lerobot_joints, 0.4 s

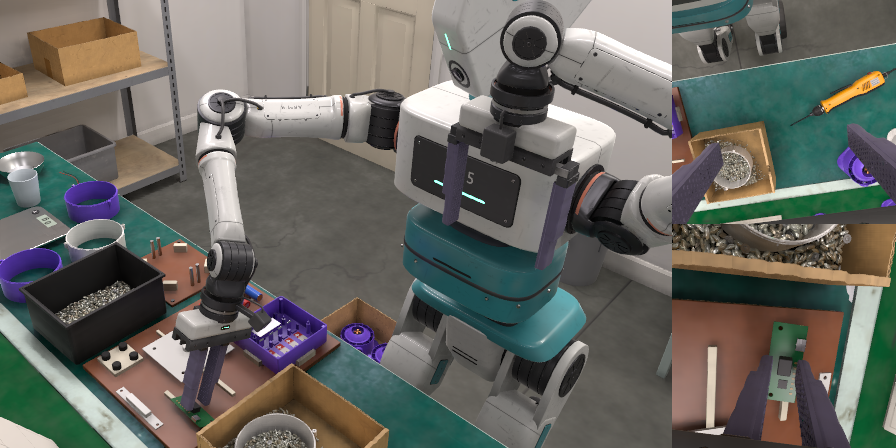R joints 97 39 -118 99 -110 56 -20, 556 -205 43, 36 -1 -93, 93 -2 36, 24. L joints 148 38 -101 100 -41 107 -115, 322 169 448, 0 0 -100, 0 100 0, 128. Torso joints 324. Base. Camera 997 519 928, -61 -57 -54, -69 72 3
{"right_j1.pos": 96.6, "right_j2.pos": 39.2, "right_j3.pos": -118.2, "right_j4.pos": 98.5, "right_j5.pos": -109.8, "right_j6.pos": 56.2, "right_j7.pos": -20.5, "right_grip.pos": 19, "left_j1.pos": 147.7, "left_j2.pos": 38.3, "left_j3.pos": -100.8, "left_j4.pos": 99.5, "left_j5.pos": -40.7, "left_j6.pos": 107.4, "left_j7.pos": -115.3, "left_grip.pos": 100, "t1.pos": 324.3, "forward.pos": 0.0, "left.pos": 0.0, "turn_left.pos": 0.0}

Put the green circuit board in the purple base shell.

{"right_j1.pos": 95.6, "right_j2.pos": 38.6, "right_j3.pos": -118.2, "right_j4.pos": 97.2, "right_j5.pos": -110.2, "right_j6.pos": 55.3, "right_j7.pos": -20.7, "right_grip.pos": 0, "left_j1.pos": 147.7, "left_j2.pos": 38.3, "left_j3.pos": -100.8, "left_j4.pos": 99.5, "left_j5.pos": -40.7, "left_j6.pos": 107.4, "left_j7.pos": -115.3, "left_grip.pos": 100, "t1.pos": 324.3, "forward.pos": 0.0, "left.pos": 0.0, "turn_left.pos": 0.0}
